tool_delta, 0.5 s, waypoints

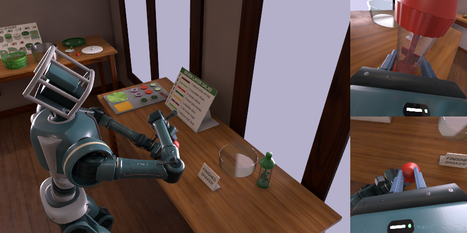R -32 957 1242, 32 85 41, 78 0 -62, 27. L -25 1106 1244, 87 32 -38, -40 1 -92, 58. Base. Camera 1961, -1 55 83, 100 2 0

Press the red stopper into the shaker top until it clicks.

R490501515500499500473 L500500500500500500490 B500500500
